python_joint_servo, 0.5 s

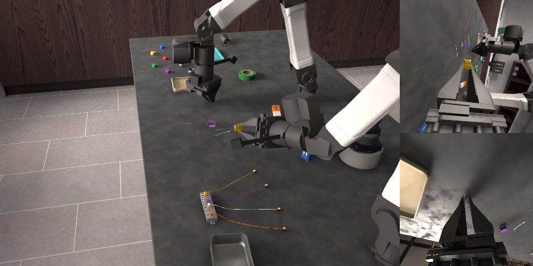R joints 4 18 109 52 89 -46, 367 -307 12, 1 1 -100, -77 64 0, 12. L joints 53 -2 156 -40 80 -108, 312 -19 88, 40 -83 -40, -4 -45 89, 16. Camera 459 740 599, -5 -82 -57, -100 5 1
right.servo_j([0.075, 0.309, 1.907, 0.911, 1.561, -0.805])
right.gripper.move(0.012)
left.servo_j([0.930, -0.035, 2.720, -0.702, 1.395, -1.883])
left.gripper.move(0.016)

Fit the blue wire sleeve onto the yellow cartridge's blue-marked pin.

right.servo_j([0.077, 0.309, 1.904, 0.917, 1.559, -0.803])
right.gripper.move(0.000)
left.gripper.move(0.013)
